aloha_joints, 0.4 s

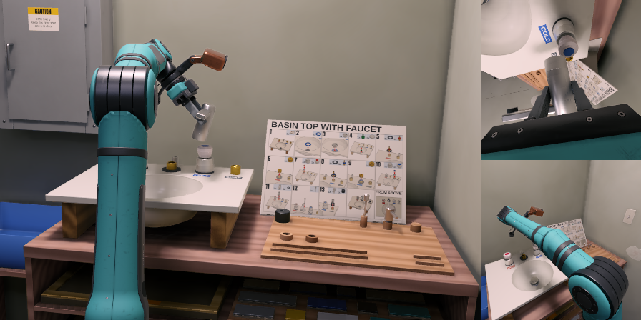R joints -2 11 78 -41 99 98, 743 -121 1101, -11 -65 -75, 99 -17 0, 40. Base. Camera -841 -192 1328, 98 -2 -21, -2 -100 3
[-0.033, 0.191, 1.357, -0.710, 1.721, 1.710, 0.36, 0.000, 0.000, 0.000]

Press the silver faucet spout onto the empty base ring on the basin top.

[-0.200, 0.309, 1.347, -0.919, 1.853, 1.876, 0.25, 0.000, 0.000, 0.000]
